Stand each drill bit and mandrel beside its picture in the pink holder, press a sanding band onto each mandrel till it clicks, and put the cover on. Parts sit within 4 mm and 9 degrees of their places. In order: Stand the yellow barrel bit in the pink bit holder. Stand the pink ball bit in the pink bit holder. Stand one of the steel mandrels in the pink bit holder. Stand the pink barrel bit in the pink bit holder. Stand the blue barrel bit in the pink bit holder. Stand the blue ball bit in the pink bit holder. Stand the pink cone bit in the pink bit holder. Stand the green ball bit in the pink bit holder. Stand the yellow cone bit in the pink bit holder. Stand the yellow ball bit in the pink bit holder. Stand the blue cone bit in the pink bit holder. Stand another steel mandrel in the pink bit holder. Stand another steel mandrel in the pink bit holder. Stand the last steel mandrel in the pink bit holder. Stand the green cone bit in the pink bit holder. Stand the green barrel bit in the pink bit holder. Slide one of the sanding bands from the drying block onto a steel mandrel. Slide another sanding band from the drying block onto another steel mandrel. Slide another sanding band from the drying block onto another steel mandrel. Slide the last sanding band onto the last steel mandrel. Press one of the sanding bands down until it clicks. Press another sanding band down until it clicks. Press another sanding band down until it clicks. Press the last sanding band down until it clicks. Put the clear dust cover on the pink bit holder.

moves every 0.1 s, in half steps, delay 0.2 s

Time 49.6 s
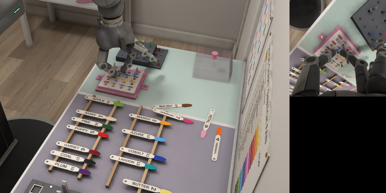C542 R481674469507600504588492547011t500482676i530620661m500516679r470620661e424520476

R516456522i500502499r500502499
R534462543
R553480566
R562496580
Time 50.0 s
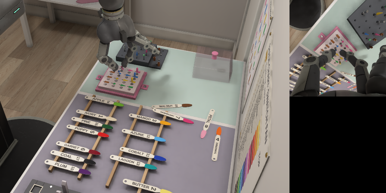C542 R483666473507600504588492547011t500481676i530624657m500516679r470624657e420517479

R564500584e530524549
R557502575
R549506567
R538518548
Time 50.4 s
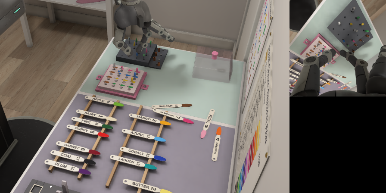C542 R496664490507600504588493547011t500481676i530625657m500516679r470625657e426523489

R522532526
R508536512
R503528503
R499516498
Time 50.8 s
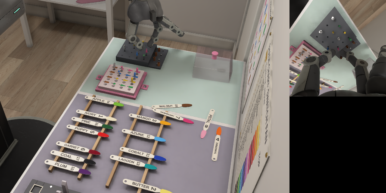C542 R503669499506600503588493547011t500481676i530625657m500516679r470625657e432528493

hold
hold
hold
hold
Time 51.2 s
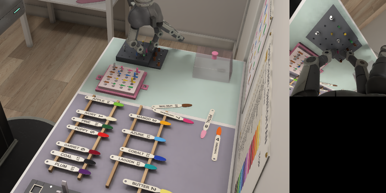C542 R503672499507600504588492547011t500481676i530625657m500516679r470625657e434529493

Rt500505500m500494500
R500500500
Rt500505500m500494500
Rt500505500m500494500
R500494500t500501500m500498499
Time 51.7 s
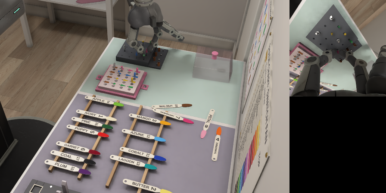C542 R503672499507600504588492547003t500485676i530625657m500512679r470625657e434529493

R500482500t500502499i500497503m500496498r500497503
R499466498i500496504m500496497r500496504
R496448495t500504499m500494498
R486448478
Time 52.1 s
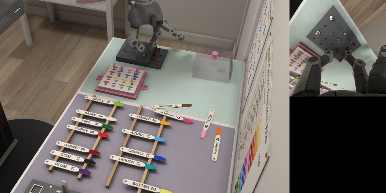C542 R504670499507600504588492547001t500486676i530624658m500510679r470624658e431527493

R469464447
R457482426
R455492421i500498501m500495498r500498501
R457502428
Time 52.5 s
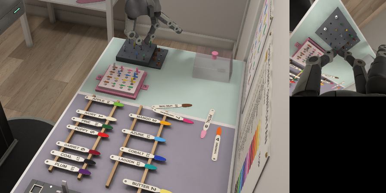C542 R499660491507600504588492547000t500487677i530621660m500510679r470621660e424520487

R464510441
R474522456i500497503r500497503
R485530476
R492532490
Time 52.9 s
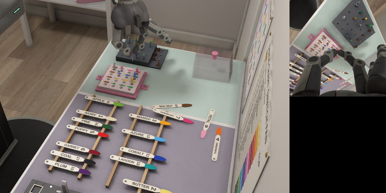C542 R490661477507600504588492547000t500487677i530619662m500510679r470619662e421518480

R497526497i500501499r500501499
R500516500
hold
hold
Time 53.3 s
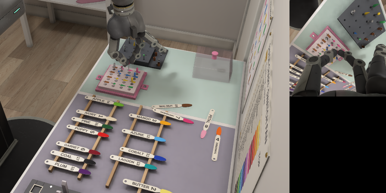C542 R489667475507600504588492547000t500487677i530617664m500510679r470617664e424520479

hold
R505500502
R510500505
R511500507
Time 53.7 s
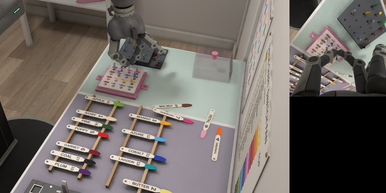C542 R489668475507600504588492547000t500487677i530616665m500510679r470616665e425520480

R510500505
hold
hold
hold
